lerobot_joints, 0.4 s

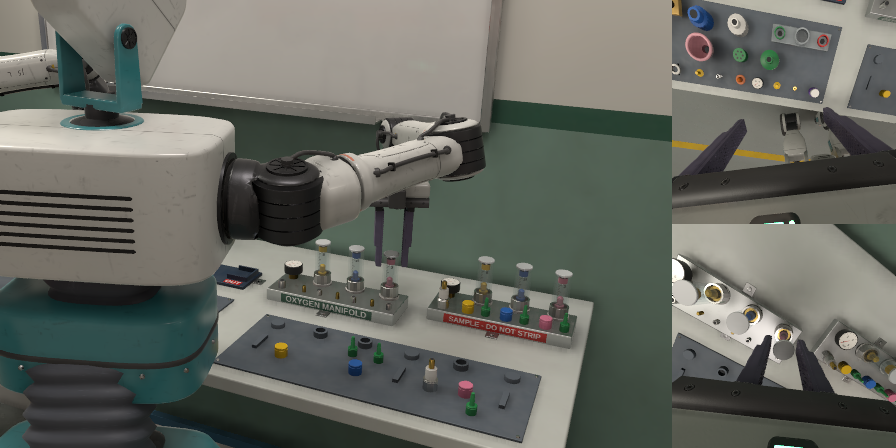R joints 98 49 -108 70 -81 81 -166, 553 -377 869, 0 0 -100, 10 -99 0, 41. L joints 104 40 -83 117 -73 99 -101, 366 141 1008, 0 0 -100, 0 -100 0, 128. Torso joints 323. Base. Camera -821 -373 1435, 94 8 -34, 9 -100 3
{"right_j1.pos": 98.2, "right_j2.pos": 48.6, "right_j3.pos": -107.8, "right_j4.pos": 70.3, "right_j5.pos": -80.8, "right_j6.pos": 80.9, "right_j7.pos": -165.8, "right_grip.pos": 32, "left_j1.pos": 104.3, "left_j2.pos": 40.5, "left_j3.pos": -82.7, "left_j4.pos": 117.1, "left_j5.pos": -72.5, "left_j6.pos": 99.5, "left_j7.pos": -101.2, "left_grip.pos": 100, "t1.pos": 322.6, "forward.pos": 0.0, "left.pos": 0.0, "turn_left.pos": 0.0}

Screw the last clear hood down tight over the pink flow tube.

{"right_j1.pos": 98.2, "right_j2.pos": 48.5, "right_j3.pos": -107.8, "right_j4.pos": 70.3, "right_j5.pos": -80.8, "right_j6.pos": 81.0, "right_j7.pos": -159.4, "right_grip.pos": 21, "left_j1.pos": 104.3, "left_j2.pos": 40.5, "left_j3.pos": -82.7, "left_j4.pos": 117.1, "left_j5.pos": -72.5, "left_j6.pos": 99.5, "left_j7.pos": -101.2, "left_grip.pos": 100, "t1.pos": 322.6, "forward.pos": -0.1, "left.pos": 0.0, "turn_left.pos": 0.0}
